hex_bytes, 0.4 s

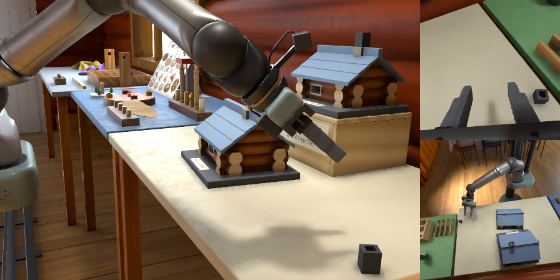R 183 174 629, 76 65 1, 2 0 -100, 45. Base. Camera 317, 0 25 97, 100 -1 0

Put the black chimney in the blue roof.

728C1EA6773B80089F966800800800
